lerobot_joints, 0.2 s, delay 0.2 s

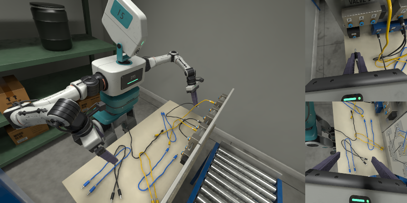R joints 79 87 -50 101 116 -104 -50, 373 -400 249, 12 38 -92, 96 -30 0, 128. L joints 117 74 -114 116 78 -66 43, 513 349 142, 49 -2 -87, -4 -100 0, 12. Torso joints 370. Base. Camera 672 -615 764, -40 70 -59, 80 58 14
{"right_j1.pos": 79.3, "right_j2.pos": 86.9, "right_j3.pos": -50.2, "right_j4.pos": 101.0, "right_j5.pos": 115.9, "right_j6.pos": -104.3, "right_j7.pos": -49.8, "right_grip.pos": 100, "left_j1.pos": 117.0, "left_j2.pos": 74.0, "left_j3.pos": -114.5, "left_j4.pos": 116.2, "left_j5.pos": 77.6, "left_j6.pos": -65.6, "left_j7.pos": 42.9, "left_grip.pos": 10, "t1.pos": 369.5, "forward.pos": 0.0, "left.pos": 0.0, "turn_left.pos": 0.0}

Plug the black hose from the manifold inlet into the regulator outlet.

{"right_j1.pos": 79.2, "right_j2.pos": 86.9, "right_j3.pos": -50.3, "right_j4.pos": 101.1, "right_j5.pos": 115.9, "right_j6.pos": -104.2, "right_j7.pos": -49.9, "right_grip.pos": 100, "left_j1.pos": 107.0, "left_j2.pos": 62.5, "left_j3.pos": -118.2, "left_j4.pos": 101.4, "left_j5.pos": 74.5, "left_j6.pos": -52.1, "left_j7.pos": 43.4, "left_grip.pos": 0, "t1.pos": 370.1, "forward.pos": 0.0, "left.pos": 0.0, "turn_left.pos": 0.0}
